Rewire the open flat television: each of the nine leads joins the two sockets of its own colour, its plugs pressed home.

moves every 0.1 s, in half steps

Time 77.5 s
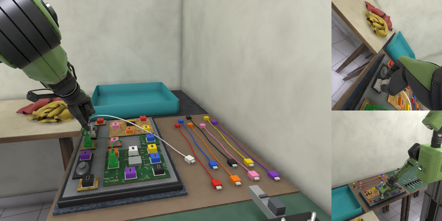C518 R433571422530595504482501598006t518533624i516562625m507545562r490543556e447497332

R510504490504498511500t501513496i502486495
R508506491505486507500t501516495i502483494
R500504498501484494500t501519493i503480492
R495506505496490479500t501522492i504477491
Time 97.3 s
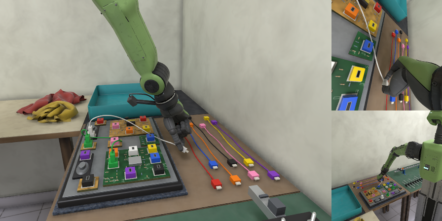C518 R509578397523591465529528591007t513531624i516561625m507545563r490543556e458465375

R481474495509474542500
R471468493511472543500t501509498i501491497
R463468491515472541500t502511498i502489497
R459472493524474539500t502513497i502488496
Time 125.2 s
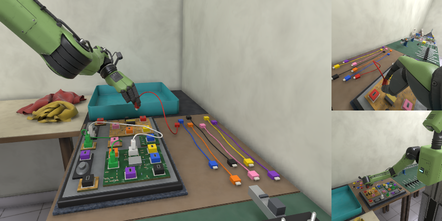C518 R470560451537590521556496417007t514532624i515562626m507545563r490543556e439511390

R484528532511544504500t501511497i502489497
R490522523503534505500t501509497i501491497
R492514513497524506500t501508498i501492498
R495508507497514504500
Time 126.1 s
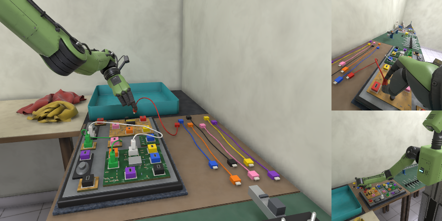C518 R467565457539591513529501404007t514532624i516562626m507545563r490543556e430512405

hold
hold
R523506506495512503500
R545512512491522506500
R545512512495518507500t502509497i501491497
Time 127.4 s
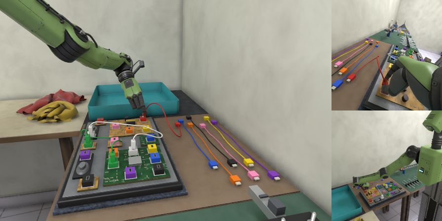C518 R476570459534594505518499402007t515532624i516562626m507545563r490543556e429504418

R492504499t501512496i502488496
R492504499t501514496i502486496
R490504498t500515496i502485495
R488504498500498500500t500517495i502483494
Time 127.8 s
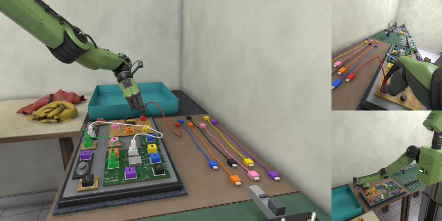C518 R475570459534594505518499402006t515533624i516562625m507545563r490543556e429505417

R489504496t501517494i503482493
R490504496500500500500
R492506499
R496504499
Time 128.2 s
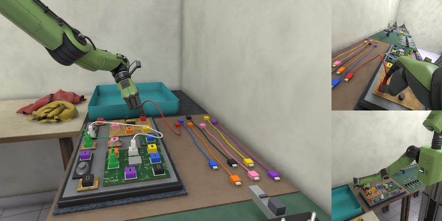C518 R473571458535594505518499402006t516532624i517561625m507545563r490543556e428506416

R500504500
R502504500
R502504500
hold
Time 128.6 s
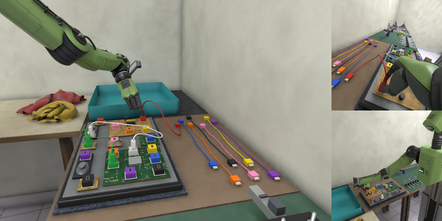C518 R474571458535594505518499402006t516532624i517562625m507545563r490543556e428506416

hold
R500504498
hold
Rt500522492i502479492
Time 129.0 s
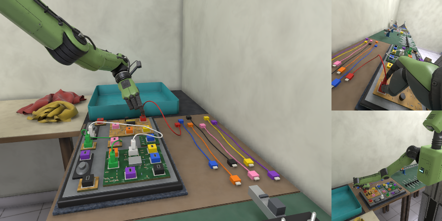C518 R474571458535594505518499402006t516532624i517561625m507545563r490543556e428506416

Rt502531487i504471487
Rt502532486i504470486
R499504496498494502500i506469485
R499504492498492502500
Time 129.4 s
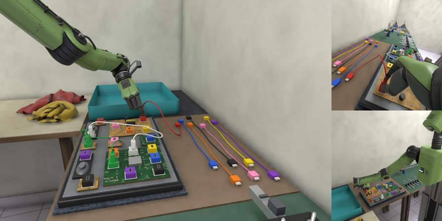C518 R474571458534594506520499402005t515533624i516561625m507545563r490543556e429506415

R499506492500504498500
R497506495501516496500
R498506502497512506500
R501506506491504517500
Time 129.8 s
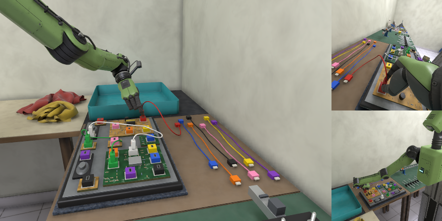C518 R474571458536593505515499401005t515533624i515561625m507545563r490543556e428505418

R503506507491492519500
R502508502494482511500
R497510493503486492500
R492512486512494480500
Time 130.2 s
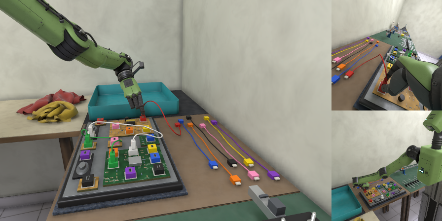C518 R474571458530595503522497402005t515533624i515561625m507545563r490543556e428504418

R497512491506504489500
R507512497495510505500
R508512501489512516500
R502512498491510517500
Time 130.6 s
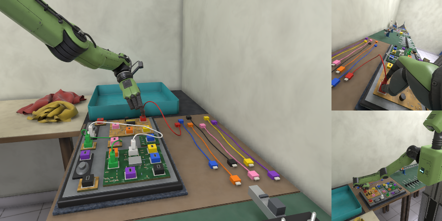C518 R475571459531595503517497401005t515533624i516561625m507545563r490543556e428503420

R494514497500502498500
R489516496511494484500
R491516494506492491500t504531486
R497516495495496505500
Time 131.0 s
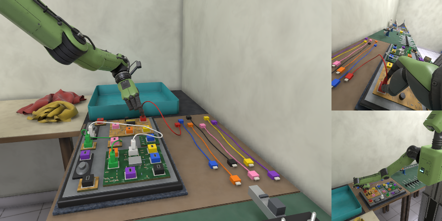C518 R474571458535594506518500402005t515533624i516561625m507545563r490543556e428506416

R502516498
hold
hold
hold
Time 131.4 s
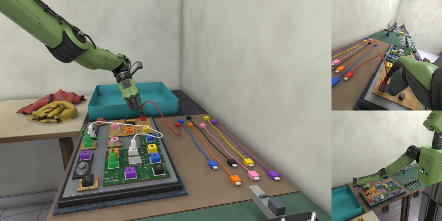C518 R474571458532595504518498402005t516533624i515561625m507545563r490543556e428505418

Rt503533485i507468484
R498514498498498502500t503534484i507467483
R496514499499492504500
R496512501499486504500
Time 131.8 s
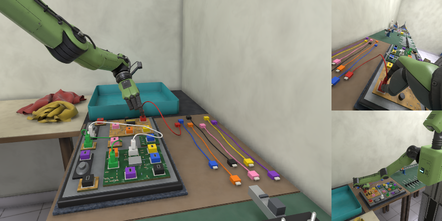C518 R474571458532595505520498402005t516533624i515561625m507545563r490543556e428505417

R502514502497494508500
R510516502494504511500
R509516497491510515500
R503518492492510513500
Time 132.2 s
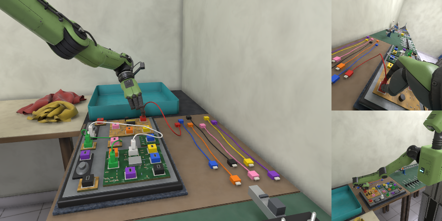C518 R475571459526597501520496402005t516533624i515561625m507545563r490543556e428501422

R495522491500506498500
R489524492506500487500
R491524494500490498500
R498524498494484513500
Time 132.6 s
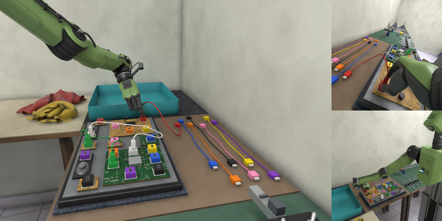C518 R474572458529596503518498402005t516533624i516561625m507545563r490543556e427503420

R504518501494492509500
R501518496500504500500
R501520494
R501520496
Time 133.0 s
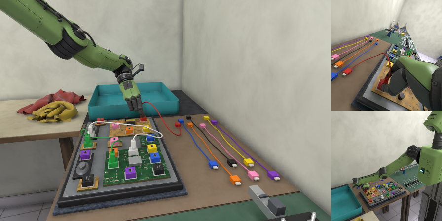C518 R473573458526597502521497402005t516533624i515561625m507545563r490543556e427502421

R501520496
hold
hold
hold
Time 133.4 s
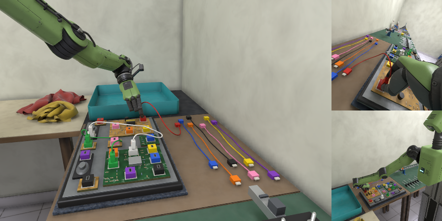C518 R473573458526597502521497402005t516533624i515561625m507545563r490543556e427502421

R502512498498500500500
R500504498t502526489i505474489
R500504500t501509497i502491497
Rt500499500i500501500
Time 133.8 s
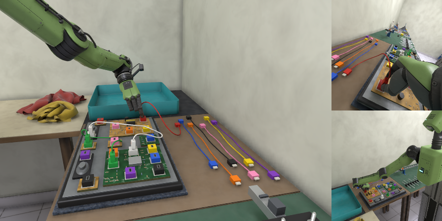C518 R473573458526596502521496402005t516533624i515562625m507545563r490543556e427503420

Rt500498500i500502500
Rt500497500i500502500
Rt500496500i500503500
Ri500503500
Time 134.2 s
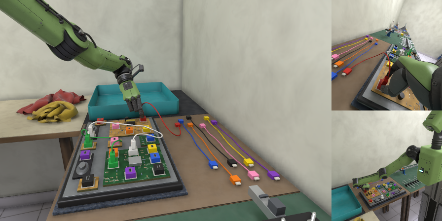C518 R473574458526597501521496402010t516530624i515565625m507545563r490543556e427503420

Rt500497500
R500496500500500498500i500501500m500499505r500498504
R500484498504496489500t499498500m500498507r500497506
R501474496509494481500t499503500i500497500m499499510r500497510
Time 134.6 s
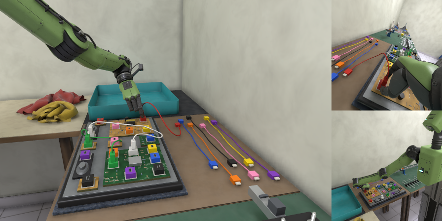C518 R473572458529596503522496402014t516527624i515567625m507544567r490541559e428505418

R499474494507494485500i500496500m499500507r500499507
R499480496t499507500i500492500
R500488500500500498500t500502500i500497499
Rt501513497i502486496m500500499r500500498
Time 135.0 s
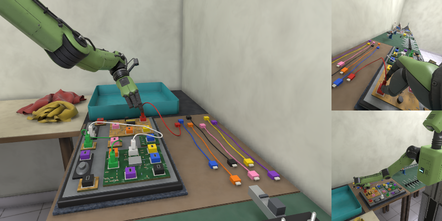C518 R474568458536593507524498403006t515532624i516561625m506544574r490540566e430508412

Rt500502500i500496500m500500501r501500500
R500502498t500501501i500500501r500500501
R498506498t499494502i499502502m500500501r500500501
R498510500500500502500t501511497i502491497m500500499r499500499
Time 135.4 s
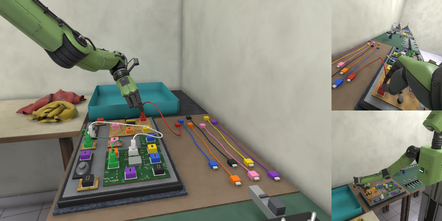C518 R474568458536593507524498403000t515535624i516557625m506544574r490540566e430508412

R500514502t502520492i503481492m500500497r500500497
R504518503t502518494i503484493m500500497
R506524501500500502500m500500497r500500497
R506528499t501515495i503485494m500500497r500500497
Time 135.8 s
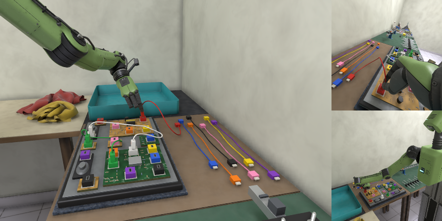C518 R474568458535593507523498403000t516539623i517554624m506544571r490540563e430507413

R504528503499498504500t501515494i502484493m500500497
R501528504t501516493i502483492m500500497r500501497
Rt501518493i503482492m500500497
R502526500t502519492i504481491m500500497r500501498
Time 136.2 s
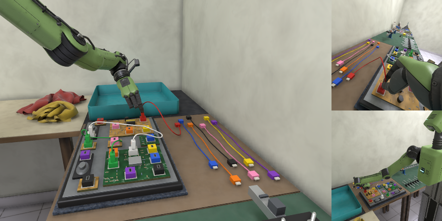C518 R474569458534594507524499403000t516539623i517554624m506544568r490541559e429507414

Rt501520492i503480491m500500497r500501498
Rt502520491m500500497r500501498
Rt502520492m500501498r500501498
Rt501519493i502482492m500501498r500501498
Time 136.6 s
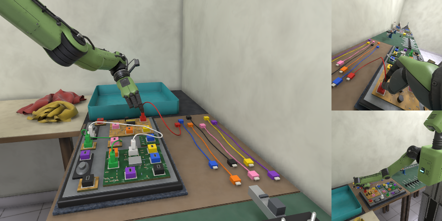C518 R474569458534594507524499403000t517539623i518553624m506544564r490542557e429507414

Rt500517493i501483492
Rt500516494i501484493
R502524498t499515494i499487494
Rt498513495i497491496
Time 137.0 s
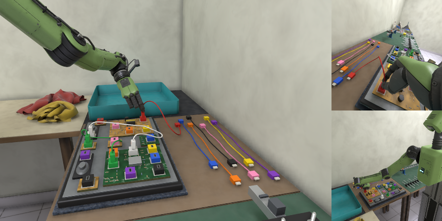C518 R474569458534594508524499403000t517539623i520551623m506545563r490543556e429507414

Rt500512496
Ri500492497
hold
Rt500511496
Rt501511496i501493497
R494518497t501506498i500498499m500500502r500499502
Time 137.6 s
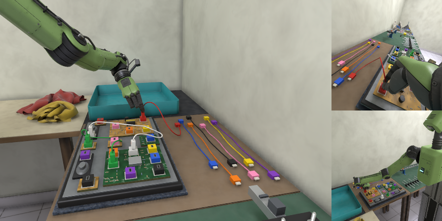C518 R474569458535594508524499403000t515538623i517550623m506545563r490543556e430507413

R494512497498500502500t500496500i499508501m500500504r500498506
R494506497t499488501i497516502m500499510r500499507
R494498497498500500500t499487501i497518502r500500507
R494484497501494496500t499487501i497519502r500499505
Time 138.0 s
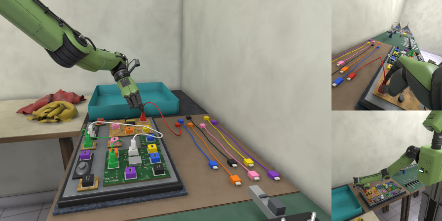C518 R474569458535594507524498403008t515530624i516562624m506544572r490541563e430507413

R494468497506486491500t500495500i499509501m500500502
R493454495511474486500i500501500m500500501
R492446490515464482500t500501500
R507438485514464480500
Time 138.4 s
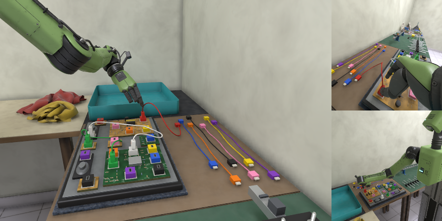C518 R473561458540590517537501407018t515524624i515570625m506544574r490540566e436510399

R527432482508468479500
R556458483501472480500i500499500
R582496484497472483500
R582516486497462485500
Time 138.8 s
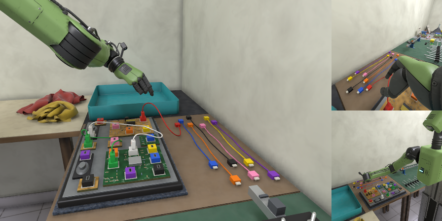C518 R481550455547582532558498419016t515525624i515569625m506544574r490540566e447504387

R563516489497446485500
R542512493496436489500
R529510497493434493500
R522512500489434496500
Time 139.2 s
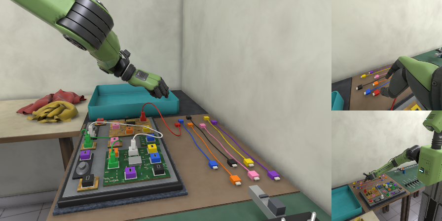C518 R494554453536580548588488454016t515525624i515569625m506544574r490540566e458492374

R520516500484434497500
R520522500484436501500
R520524500483438505500
R527524497486444512500
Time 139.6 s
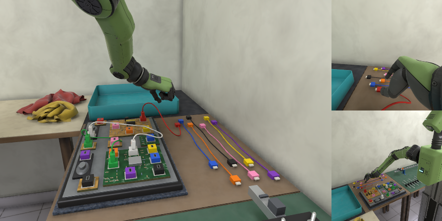C518 R498558454512586550599486502016t515525624i515569625m506544574r490540566e467475372

R535524496491452517500
R548524492502468523500
R557524488517484529500
R553526485525498529500
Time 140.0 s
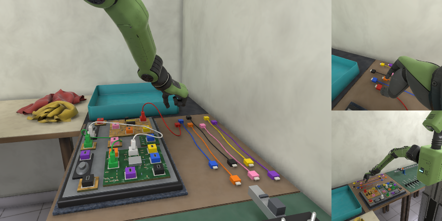C518 R507563452485585551596501526016t515525624i515569625m506544574r490540566e467474372

R541526487526508523500
R521520494520510516500
R506510501
hold
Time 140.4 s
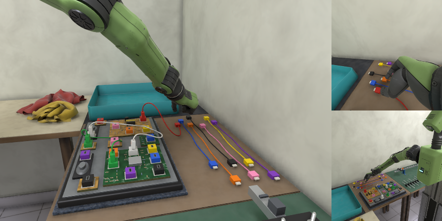C518 R513567450478575563597510523016t515525624i515569625m506544574r490540566e463484370

hold
R500500500
hold
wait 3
R500502500
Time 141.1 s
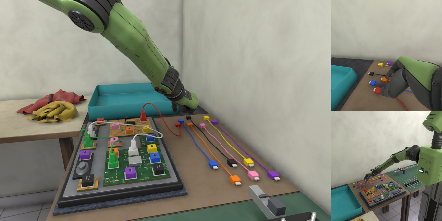C518 R513567450478575563597509523016t515525624i515569625m506544574r490540566e463484371

R500514500e500514500
R500530500e500530500
R502542502e500542500
R502540502e500542502
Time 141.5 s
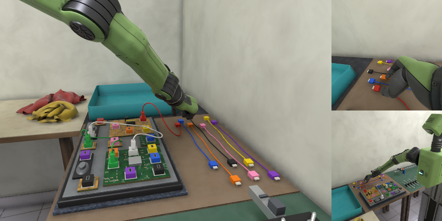C518 R513573450478575563597509523016t515525624i515569625m506544574r490540566e463490371

R500532500e500532500
R500514500500500500500
hold
hold
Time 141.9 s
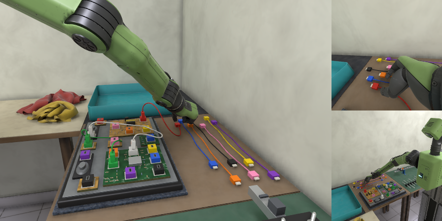C518 R513577451478575563597509523016t515525624i515569625m506544574r490540566e463494371

hold
hold
R498510510504500499500
R494520521509500497500
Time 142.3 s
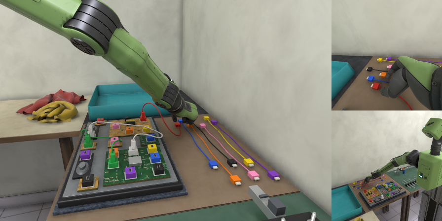C518 R513578452479573565597508523016t515525624i515569625m506544574r490540566e462496371

R491528529511502496500
R492532533511502494500
R492532531509500495500
R493530527507502495500
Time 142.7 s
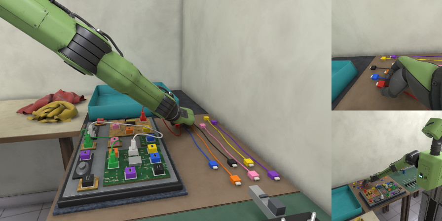C518 R511585459481569570597503523016t515525624i515569625m506544574r490540566e454507378

R495522517505502497500
R496516510503502496500
R499508504502500498500
R497506504
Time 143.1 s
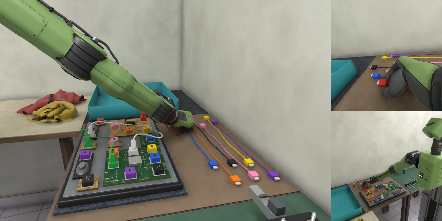C518 R511587460483568572598501522015t516525624i515568625m506544574r490540566e450512384

Rt500507500i500494500
Rt499511500i500490501
Rt499506500i500494501
R496506501t500507498i501492498m500500499r500500499
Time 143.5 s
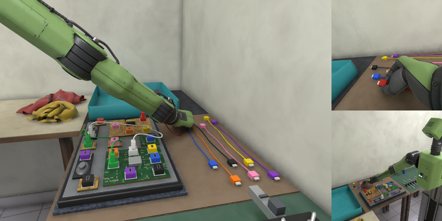C518 R511587461484568572598501522007t515531625i515563626m506544574r490540566e450512385

Rt501517495i503484494m500500497r500500497
Rt501522493i503479492
Rm500500497r500500497
Rm500500497r500500497
Rm500500497
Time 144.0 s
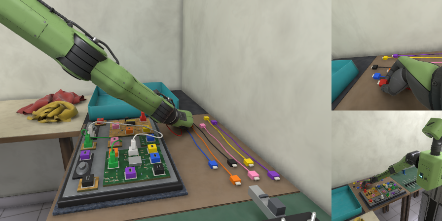C518 R511587461483568572598501522005t516533624i515562626m506544569r490540561e450512385

Rm500500497r500500497
R498506498
R501494496496494497500m500500497r500501497
R501472492495482491500
R497450491493466484500t501517494i503482494m500500497r500501498
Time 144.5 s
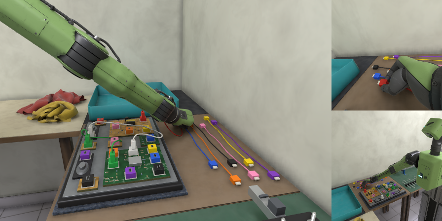C518 R511585461481569569596498528005t515533624i515562626m507544566r490541558e452510382

R485442491486454477500t502515495i503484495m500500497r500501498
R473442493481448472500t502517495i503482494m500501498r500501499
R466448496479448472500t502518494i503480493r500501499
R464454500477450472500t502519493
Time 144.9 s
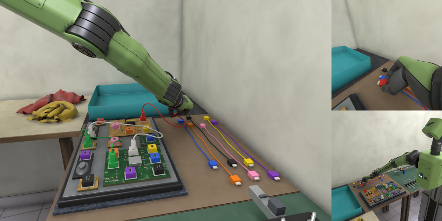C518 R507574458474580554581488557006t515533624i515562626m507545563r490542556e462496374

R464458500473450471500r500501500
R465462500471452470500
R467468500469454470500
R471472503468454472500
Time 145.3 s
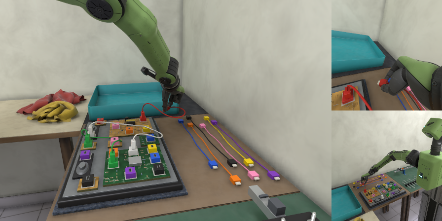C518 R500567457479594527552488584005t515533624i515562626m507545563r490543556e469476378

R473476503466454476500
R475482504469456482500
R479488504475464490500
R485492503483476495500t501513496i502485495
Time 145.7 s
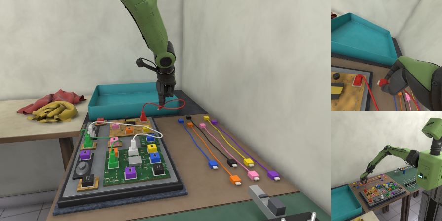C518 R495562457491600497518504598005t515533624i515562626m507545563r490543556e469462391

Rt501509498i502490497
hold
hold
hold
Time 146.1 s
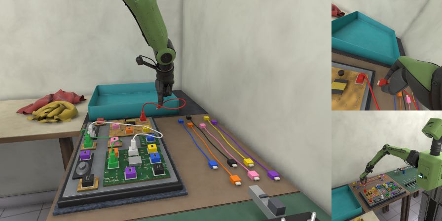C518 R494562457492599493514508599007t515532625i516562626m507545563r490543556e469460394

hold
B500500507
B500500520
R498498502 B500500531
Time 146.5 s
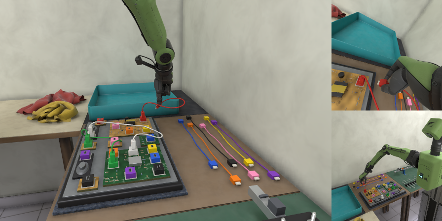C518 R491562460492599493511508599007t515532625i516562626m507545563r490543556e468460397

B500500529
B500500516
R501500496
hold
